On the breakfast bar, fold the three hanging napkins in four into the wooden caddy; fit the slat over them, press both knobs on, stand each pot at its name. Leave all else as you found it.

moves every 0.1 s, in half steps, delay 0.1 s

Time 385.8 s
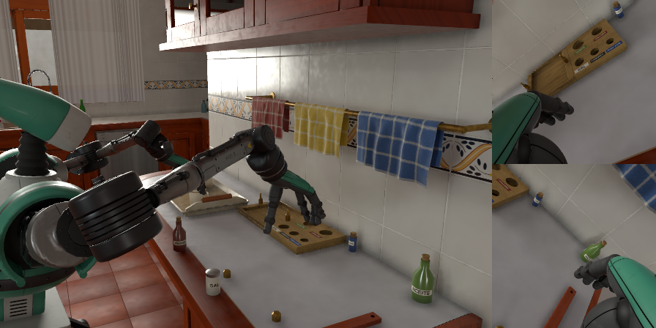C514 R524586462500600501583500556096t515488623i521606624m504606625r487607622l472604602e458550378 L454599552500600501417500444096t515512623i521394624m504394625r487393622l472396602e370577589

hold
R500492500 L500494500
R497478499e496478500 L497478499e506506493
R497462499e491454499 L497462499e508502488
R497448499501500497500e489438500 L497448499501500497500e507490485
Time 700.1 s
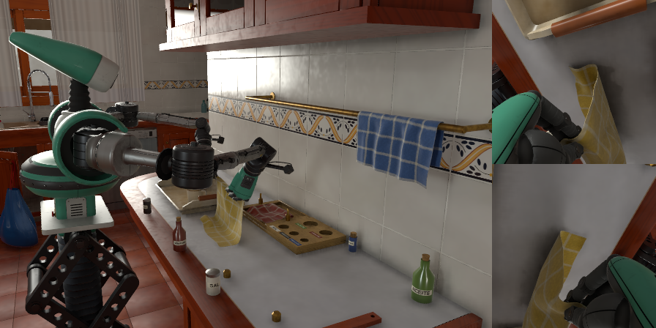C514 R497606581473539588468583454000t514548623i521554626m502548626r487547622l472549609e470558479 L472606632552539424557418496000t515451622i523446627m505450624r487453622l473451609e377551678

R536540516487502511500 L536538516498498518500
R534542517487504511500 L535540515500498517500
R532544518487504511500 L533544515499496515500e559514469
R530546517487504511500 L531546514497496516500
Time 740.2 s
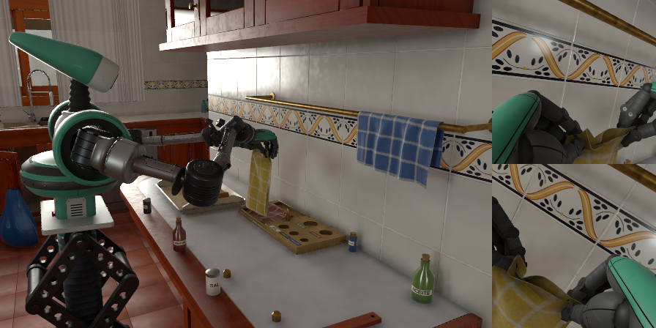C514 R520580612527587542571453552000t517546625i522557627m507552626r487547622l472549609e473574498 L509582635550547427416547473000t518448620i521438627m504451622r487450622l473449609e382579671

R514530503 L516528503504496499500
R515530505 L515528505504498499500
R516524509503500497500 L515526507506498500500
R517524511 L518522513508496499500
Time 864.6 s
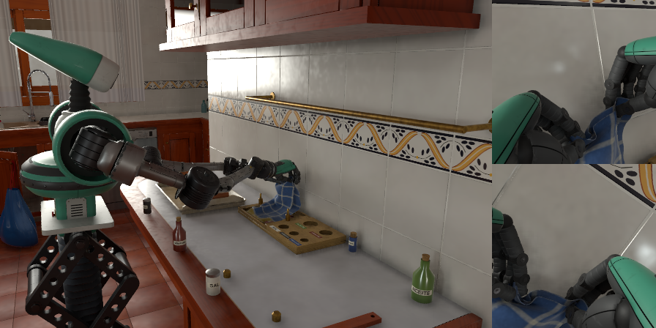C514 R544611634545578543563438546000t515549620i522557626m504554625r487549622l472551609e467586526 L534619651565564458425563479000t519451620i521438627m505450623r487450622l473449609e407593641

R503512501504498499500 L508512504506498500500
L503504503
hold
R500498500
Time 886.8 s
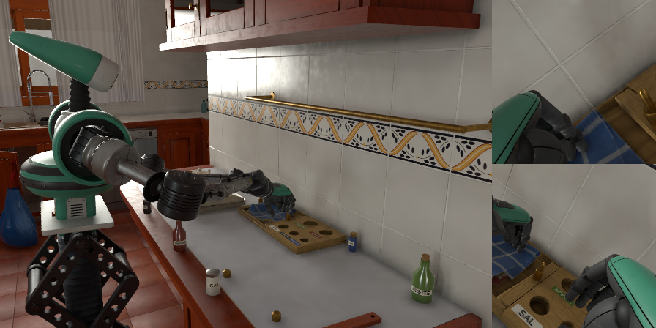C514 R526619579513592536569466564028t515525624i521568626m504569625r487569622l472570609e464573471 L536641636542590508415543469000t513441617i521452624m502452625r487453622l472451610e411597626

L516498503e520474497
L515500501498500501500e522474490
L513500500e521474488
L510498498e515478490
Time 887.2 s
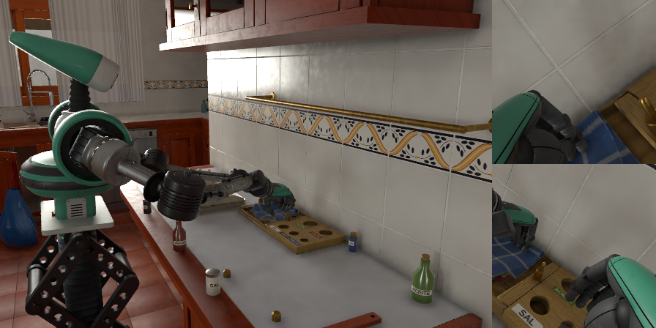C514 R526620579513592536569466564028t515525624i521568626m504569625r487569622l472570609e464573471 L539641636542590508415542469000t513441617i521452624m502452625r487453622l472451610e415592625

L506500500e511486496
Le506494498
hold
hold
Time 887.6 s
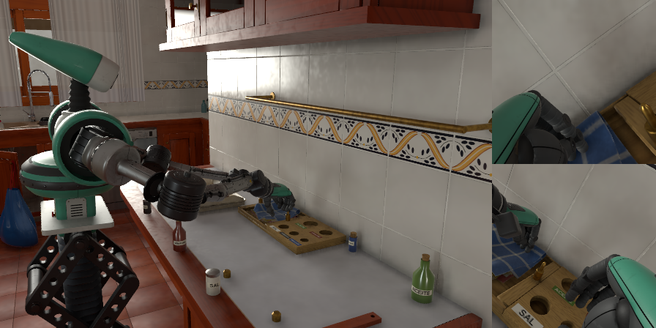C514 R526619579513592536569466564028t515525624i521568626m504569625r487569622l472570609e464573471 L541641636542590508415542469000t513441617i521452624m502452625r487453622l472451610e417589624

hold
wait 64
L500496500
L500490500
L498480501e494502519
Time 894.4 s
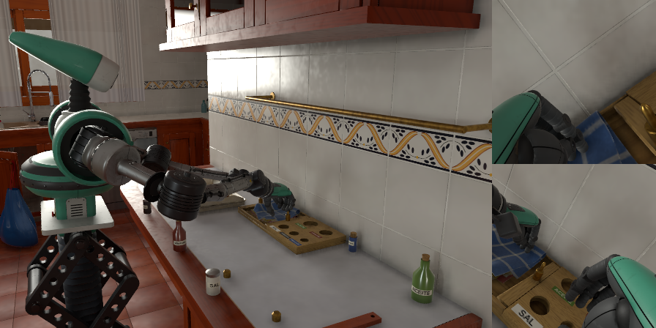C514 R526619579513592536569466564028t515525624i521568626m504569625r487569622l472570609e464573471 L541640636542590508415542469000t513441617i521452624m502452625r487453622l472451610e417589624

L496474500e491502527
L490468497501502502500
L486464492502504506500
L480460486506508515500
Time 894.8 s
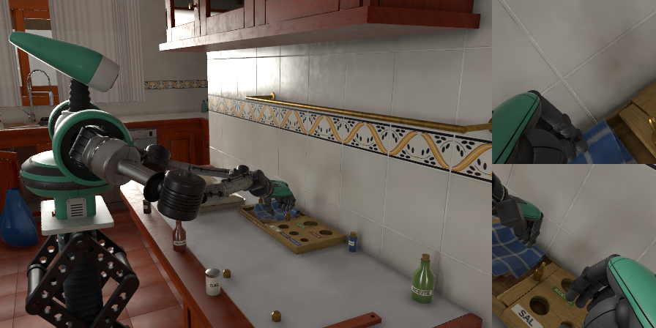C514 R526619579513592536569466564028t515525624i521568626m504569625r487569622l472570609e464573471 L540636635542591508415542469000t513441617i521452624m502452625r487453622l472451610e415589629

L475460479508514522500
L471470474507518525500t504502501i499506498m502501498r500496500l500496500
L469484473507520525500t503506504i500503498m502500499
L469494475505520524500t502509505i500502498m502500499
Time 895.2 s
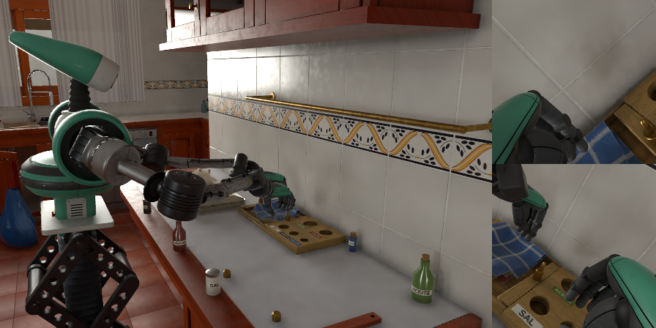C514 R526619579513592536569466564028t515525624i521568626m504569625r487569622l472570609e464573471 L535629631530595509408531478000t513441618i522452624m502452625r487452622l472451610e413589634

L469496475501520521500t500511506i500501499m501500500
L469500475499520522500t499513505i500501500
L472502476499520520500i500501500
L480500480499516515500t498514504i500501500m500500499
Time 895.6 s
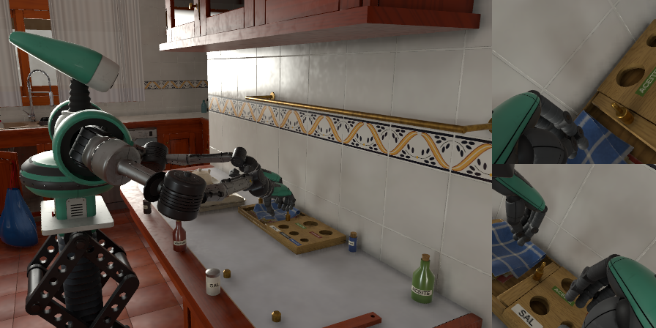C514 R526619579513592536569466564028t515525624i521568626m504569625r487569622l472570609e464573471 L528629626516598509402517492000t514442619i523449625m504450626r487449622l472447610e413588637

L487500488499510509500t498513504i500501500
L493500494t497512504i501501501
L497500499t497512504m500500501
Lm500499501
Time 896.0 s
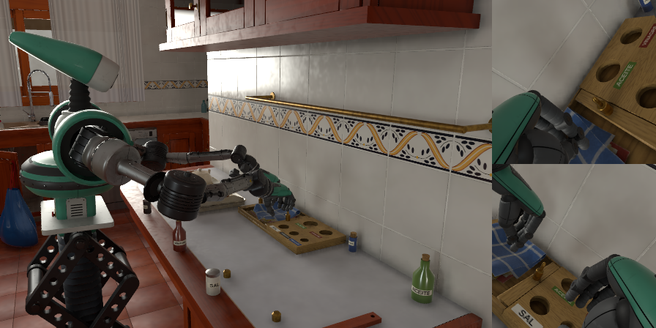C514 R526619579513592536569466564028t515525624i521568626m504569625r487569622l472570609e464573471 L524629623509599507400509500000t514444618i524450625m503451625r487449622l472447610e413587637

Lt497512503i500501500
Lt496511503i500499500
Li501497501m499498501
Lt496519505i502486503m500504493r501504497l501501499
Lt493540507i500463503m502510477r503514483l505509493
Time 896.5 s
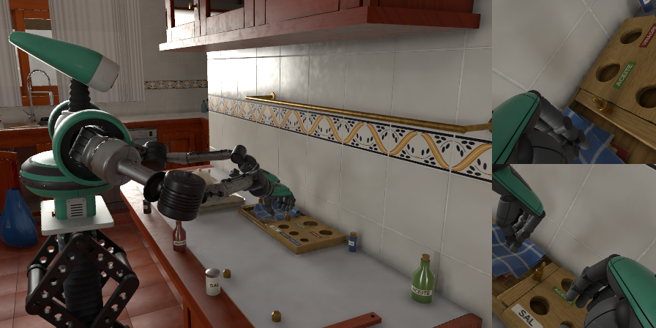C514 R526619579513592536569466564028t515525624i521568626m504569625r487569622l472570609e464573471 L524629623509599507400509500000t514446618i525450626m503452625r487449622l472447610e413587637

Lt493553506i496450499m503507461r503515463l509517475
Lt492554501i494458496m501500460r502507455l507514459
Lt500535497m499496476r500497464l501503460
Lt504517497i497489496r499494484l499497478
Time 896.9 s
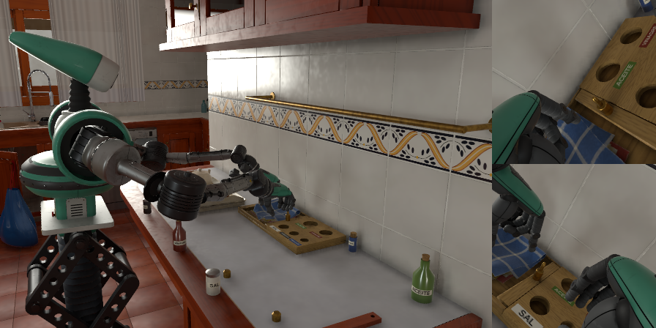C514 R526619579513592536569466564028t515525624i521568626m504569625r487569622l472570609e464573471 L524629623509599507400509500047t508495625i522405627m506461586r491465584l481464585e413587637

Lt505506499i497496498m500498497r499498494l499498493
Lt503503499i497498499m501498497l500500498
Lt502502500i497497499r500500498
Lt501501500
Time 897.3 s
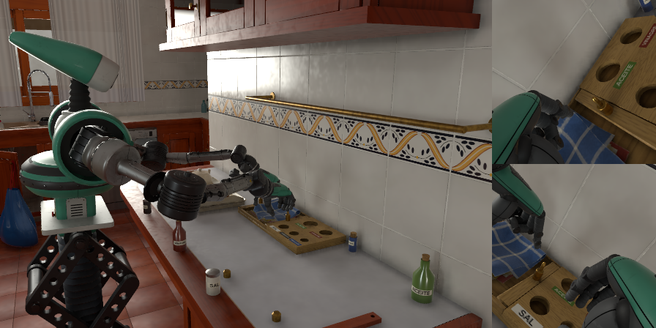C514 R526619579513592536569466564028t515525624i521568626m504569625r487569622l472570609e464573471 L524629623509599507400509500070t513512622i518397625m505457576r490461567l479462562e413587637

Ll500499499
hold
Lt501498501i499501501
hold
L499500498501500502500t501494502i499503501
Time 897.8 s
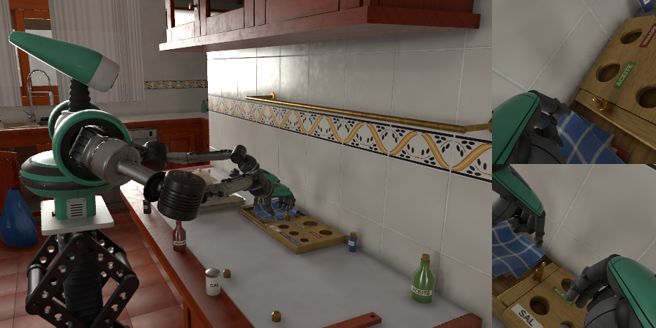C514 R526619579513592536569466564028t515525624i521568626m504569625r487569622l472570609e464573471 L524629623509599507400509500073t514513623i516394624m506456575r490460566l479461560e413587637

L500500496t501493502
L500502496t501485503i500510502m500501497r500499498l500500498
L500502496t500495500i499505501m500500499r500499500l500500499
L500504496499500503500t500498499i500505500r500500501
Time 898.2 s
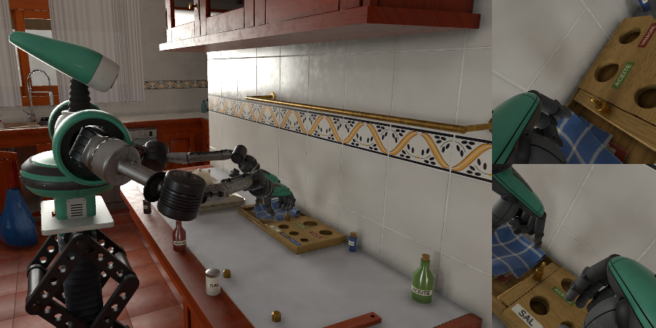C514 R526619579513592536569466564028t515525624i521568626m504569625r487569622l472570609e464573471 L524629623508599507400508500062t515504625i515399625m506456574r490460565l479461560e413587637

L500504496t500501499i500502499m500500501
L501504497499498503500t500497499i500505499
L501506497t500495500i500504500
L501506497499500503500t500493500i500505500
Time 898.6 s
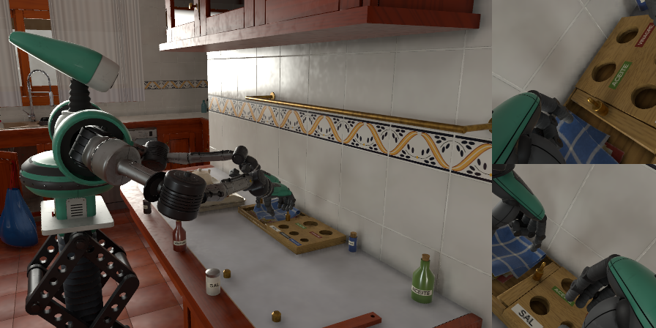C514 R526619579513592536569466564028t515525624i521568626m504569625r487569622l472570609e464573471 L524630622507600507400507499055t515501625i515407625m506456574r490460566l478461559e414586636

L500506496t500495500i500506500
L500504496499500503500t500493500i500508500
L499508498500498504500t500490500i500505500
L499508498t500494500i500507500
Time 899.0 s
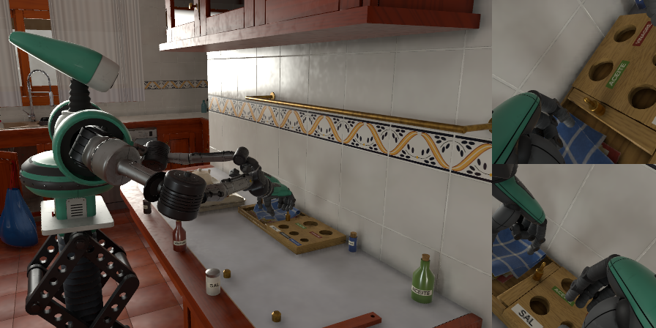C514 R526619579513592536569466564028t515525624i521568626m504569625r487569622l472570609e464573471 L525632621505600506400505499044t515494624i515414625m506456574r490460566l478461559e415586634

L501508497499500503500t500491500
L501508497499500503500t500495500i500505500
L501508497499500503500t500498500i500505500
L501508497500498504500t500498500i500505500
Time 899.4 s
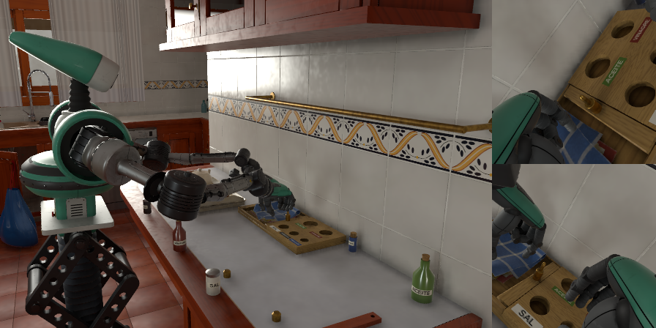C514 R526619579513592536569466564028t515525624i521568626m504569625r487569622l472570609e464573471 L525633621503600505400503498030t515484624i515421625m506456574r490460566l478461559e416585633

L502510499498498505500t500497500i500505500
L501510497t500496500i500504500
L501512497497500503500t500498500e509490495
L501514497498498505500t500488498i501512498m500500498r500500498l501500499e510484492
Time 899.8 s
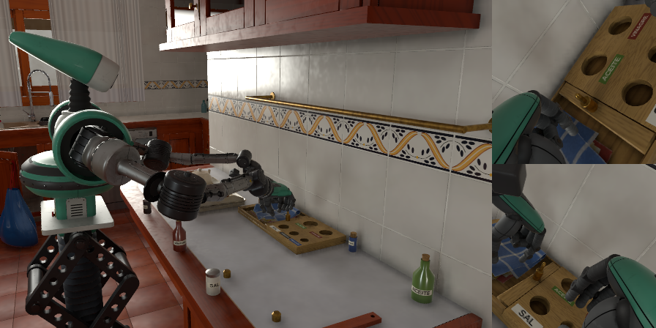C514 R526619579513592536569466564028t515525624i521568626m504569625r487569622l472570609e464573471 L525636620500600504400500497025t515481624i515426625m506456574r490460566l478461559e417584630

L502514499498498505500t500498500i500502500m500500501r500499500l501500501e513484489
L502516499498500505500t500493499i500507499m500500498r500499498l500500498e512486485
L502510499497500503500t500504501i499494501m500500501r500500501l500500501e509490490
L502506499m500500501e506492493
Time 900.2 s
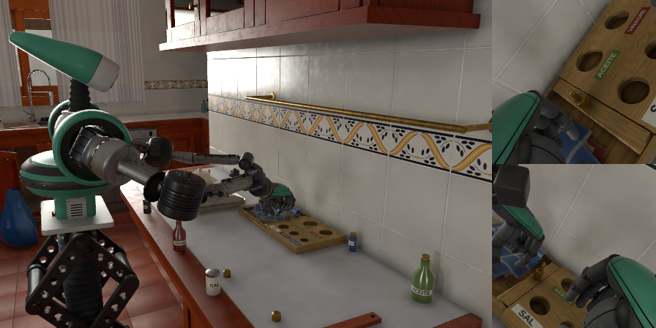C514 R526619579513592536569466564028t515525624i521568626m504569625r487569622l472570609e464573471 L525639620496600502400496497016t515475624i516432625m506457573r490459565l479461559e419581628

Le504496499
L500498500500500500500
L498500501
hold
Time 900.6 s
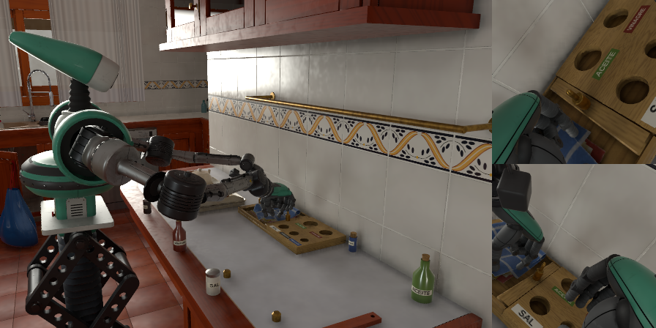C514 R526619579513592536569466564028t515525624i521568626m504569625r487569622l472570609e464573471 L526640620495600502400495497021t515478625i515428625m506457574r490460566l479461560e420580627

hold
L499500498500502500500
L501504497500506500500
L503508497500512500500
L505508496500516500500e510486488
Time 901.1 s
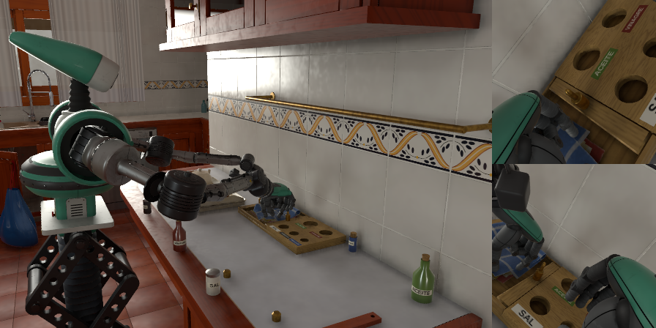C514 R526619579513592536569466564028t515525624i521568626m504569625r487569622l472570609e464573471 L526640620495600502400495498021t515478625i515428625m506457574r490460566l479461560e420580627

L505510496500514500500e510482486
L503510497500510500500
L501508497
L500508500
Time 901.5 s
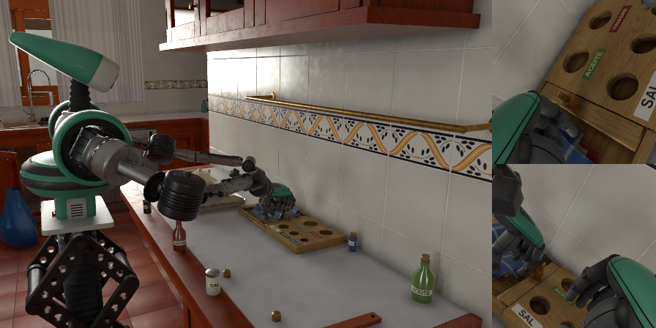C514 R526619579513592536569466564028t515525624i521568626m504569625r487569622l472570609e464573471 L526642619495600502400495508021t515478625i515428625m506457574r490460566l479461560e422577624

L500508500
L498510501
L498512501
hold
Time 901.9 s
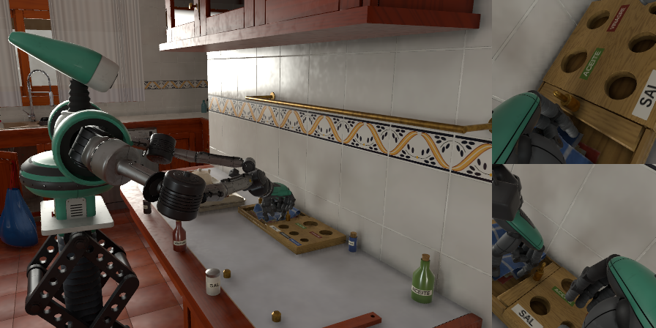C514 R526619579513592536569465564028t515525624i521568626m504569625r487569622l472570609e464573471 L527643619495600502400495509021t515478625i515428625m506457574r490460566l479461560e423577622

hold
L498508501e500496504
L498504501e499494509
hold
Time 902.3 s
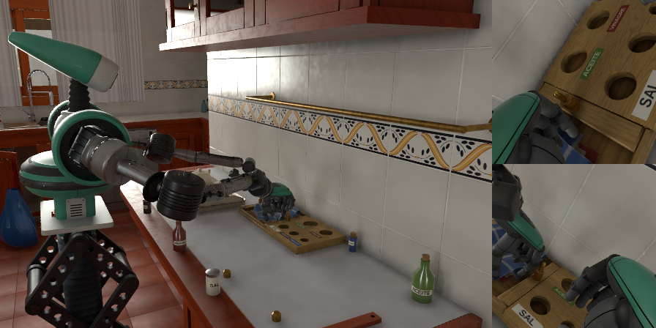C514 R526619579513592536569466564028t515525624i521568626m504569625r487569622l472570609e464573471 L527643619495600502400495509021t515479625i515428625m506457574r490460566l479461560e423576622

hold
Lt500500499
hold
Lt500499500
L498504501500500500500t500493499i500505499m500500499r500500499l500500499
L496504501t501485497i501513497m500500497r500500497l500500498
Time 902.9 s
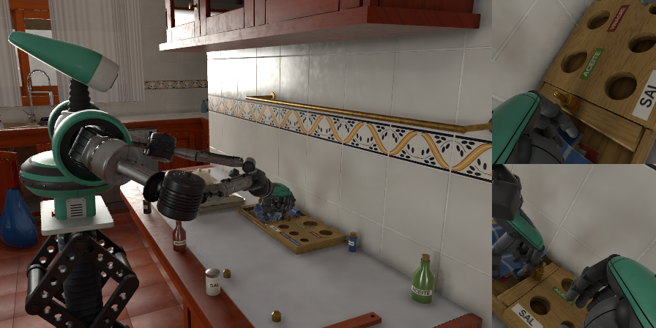C514 R526619579513592536569466564028t515525624i521568626m504569625r487569622l472570609e464573471 L527643619495600502400495508021t515479624i515428625m506457574r490460566l479461560e423576623

L494502502t502475493i503523493l501500497
L494502502499500498500t503470489i504528489m500500497r500500497e492502529
L494500502t502479493i503519493m500500497r500500497l501499497e492500529
L494500500499500498500t502488496i502511496m500500497r500500497e493498522
